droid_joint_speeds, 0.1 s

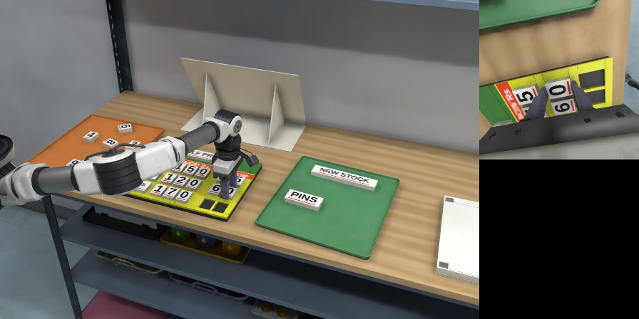R joints 59 107 -101 79 -71 83 78, 804 -200 915, 1 0 -100, -87 -50 -1, 45. Torso joints 593. Base. Camera 103 -1171 1801, 51 67 -55, 79 -61 -1

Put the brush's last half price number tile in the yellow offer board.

[0.00, 0.00, 0.00, 0.00, 0.00, 0.00, 0.00, 0.45, 0.000, 0.000, 0.000, 0.00]
